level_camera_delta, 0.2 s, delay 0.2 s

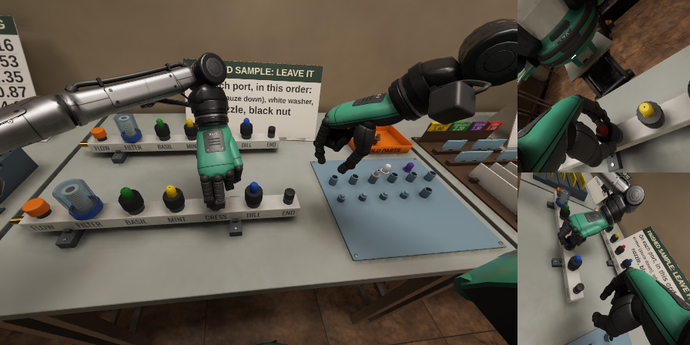R 148 237 281, 0 100 -1, -81 0 59, 13, tips 15 27 124, 15 66 126, 7 43 74, -10 40 66, -22 39 59. L -74 321 268, 1 100 2, -25 -2 97, 29, tips 16 -24 124, 24 -69 125, 6 -68 124, -10 -43 56, -22 -42 51. Base. Head -19 36. Camera 407, 3 69 72, 100 -5 0

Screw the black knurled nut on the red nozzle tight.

R500499499500500500501t500500500i500500500m500500500r500500500l500500500 L499500498499529501485t503468489i498515496m499513495r500500500l500500500 B500500500
